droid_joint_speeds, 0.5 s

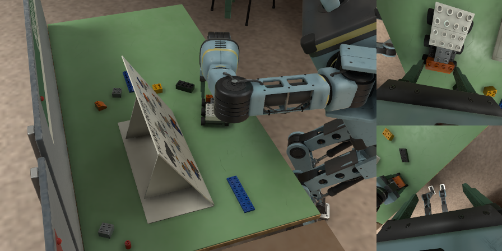R joints 151 36 -91 105 -65 99 -109, 461 -148 265, 0 0 -100, 0 -100 0, 110. L joints 125 29 -95 109 -90 85 0, 466 88 53, 0 0 -100, 99 16 0, 73. Torso joints 307. Base. Camera 338 1227 981, 14 -71 -69, -98 -20 1

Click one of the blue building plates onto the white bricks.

[0.00, 0.00, 0.00, 0.00, 0.00, 0.00, 0.00, 0.00, 0.11, 0.15, 0.10, 0.13, 0.14, 0.11, 0.04, 0.33, 0.000, 0.000, 0.000, 0.000]
